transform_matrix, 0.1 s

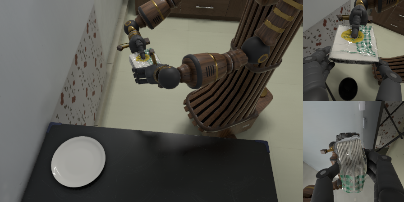R 534 -1 895, 11 99 4, -4 5 -100, 27, tips 0 -22 144, 23 22 147, 0 23 146, -23 22 146. L 535 72 902, 0 -76 -65, -100 0 0, 104, tips 0 62 145, 23 -60 146, 0 -60 147, -23 -57 147. Camera 807 750 1713, -22 -53 -82, -93 37 1
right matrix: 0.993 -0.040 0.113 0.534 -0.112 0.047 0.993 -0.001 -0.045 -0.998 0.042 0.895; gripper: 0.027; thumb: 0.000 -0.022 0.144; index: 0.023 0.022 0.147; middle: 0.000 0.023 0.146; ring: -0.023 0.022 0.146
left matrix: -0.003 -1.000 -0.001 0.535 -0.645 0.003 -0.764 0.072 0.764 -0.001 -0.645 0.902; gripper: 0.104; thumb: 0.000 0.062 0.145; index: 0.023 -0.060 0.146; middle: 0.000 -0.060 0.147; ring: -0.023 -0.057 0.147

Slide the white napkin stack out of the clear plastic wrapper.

right matrix: 0.993 -0.040 0.113 0.534 -0.111 0.048 0.993 0.000 -0.045 -0.998 0.043 0.895; gripper: 0.012; thumb: 0.000 -0.006 0.138; index: 0.023 0.012 0.144; middle: 0.000 0.014 0.144; ring: -0.023 0.013 0.144
left matrix: -0.003 -1.000 -0.001 0.535 -0.645 0.003 -0.764 0.067 0.764 -0.002 -0.645 0.900; gripper: 0.089; thumb: 0.000 0.062 0.146; index: 0.023 -0.056 0.146; middle: 0.000 -0.057 0.147; ring: -0.023 -0.056 0.147
